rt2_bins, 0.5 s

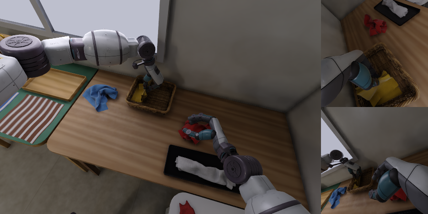R 674 -215 200, 2 86 -52, 100 -3 0, 37, tips 21 29 153, 30 87 154, 6 87 154. L 848 87 94, -8 36 -93, -20 91 37, 0, tips 22 -43 154, 30 -62 155, 6 -64 156. Base. Camera 315 -219 777, 54 22 -81, 46 -88 7

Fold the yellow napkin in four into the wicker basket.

0 128 128 128 128 128 128 175 128 128 128 128 128 128 128 128 128 130 119 114 159 136 127 255 128 128 128 128 128 128 128 128 128 128 128 128
